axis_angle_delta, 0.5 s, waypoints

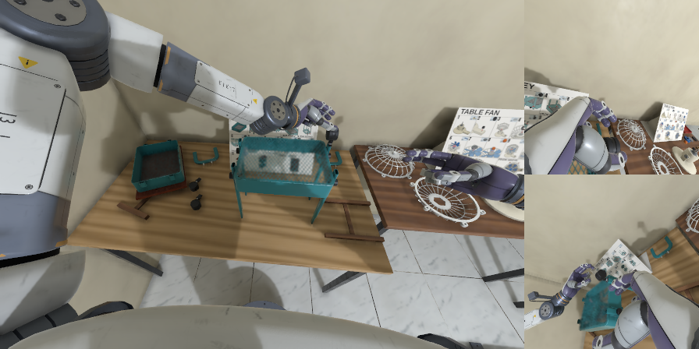R 424 -330 400, 0 100 0, 94 0 -34, 79, tips 15 0 124, 24 93 125, 6 94 126, -10 40 66, -22 39 60. L 596 -157 394, 2 -90 -43, -100 -1 -1, 50, tips 15 -14 124, 24 -79 125, 6 -79 125, -10 -40 66, -21 -38 59. Base. Head 5 49. Camera 128 6 678, 65 5 -76, 8 -100 0

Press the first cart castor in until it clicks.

right position: 0.0 0.0 0.0; gripper: 7.9; thumb: 0.0 -0.1 0.0; index: 0.0 0.0 0.0; middle: 0.0 0.1 0.0; ring: 0.0 0.0 0.0; little: 0.0 0.0 0.0
left position: 1.4 0.2 2.1; rotation: -0.60 0.59 0.53 10.9; gripper: 1.9; thumb: 0.1 -2.0 -0.2; index: -0.1 1.7 -0.1; middle: 0.0 1.7 -0.2; ring: 0.0 0.0 0.0; little: 0.0 -0.1 0.0
base: 0.0 0.0 0.0
head: 0.1 0.0
